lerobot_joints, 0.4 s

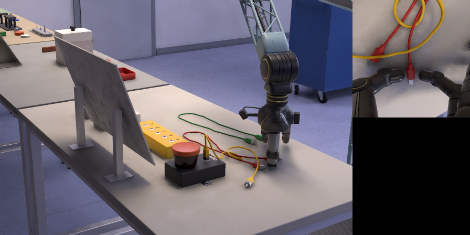R joints -16 85 50 85 101 -54 26, 533 518 3, -1 -5 -100, -36 -93 6, 27, tips 0 -25 157, 30 122 159, 0 25 160, -30 125 157. Torso joints 713. Camera 1031 1958 647, -14 -94 -33, -99 15 0
{"j1.pos": -15.8, "j2.pos": 85.5, "j3.pos": 50.0, "j4.pos": 85.3, "j5.pos": 101.2, "j6.pos": -53.8, "j7.pos": 26.1, "grip.pos": 17, "thumb_x.pos": 0.0, "thumb_y.pos": -25.2, "thumb_z.pos": 156.6, "index_x.pos": 30.3, "index_y.pos": 122.2, "index_z.pos": 159.3, "middle_x.pos": 0.0, "middle_y.pos": 24.7, "middle_z.pos": 160.1, "ring_x.pos": -30.3, "ring_y.pos": 124.5, "ring_z.pos": 157.0, "t1.pos": 713.5}

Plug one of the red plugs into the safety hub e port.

{"j1.pos": -16.0, "j2.pos": 86.1, "j3.pos": 49.8, "j4.pos": 84.7, "j5.pos": 101.0, "j6.pos": -53.5, "j7.pos": 26.0, "grip.pos": 20, "thumb_x.pos": 0.0, "thumb_y.pos": -29.7, "thumb_z.pos": 160.7, "index_x.pos": 30.3, "index_y.pos": 125.5, "index_z.pos": 156.0, "middle_x.pos": 0.0, "middle_y.pos": 24.6, "middle_z.pos": 160.2, "ring_x.pos": -30.3, "ring_y.pos": 125.1, "ring_z.pos": 156.4, "t1.pos": 713.3}
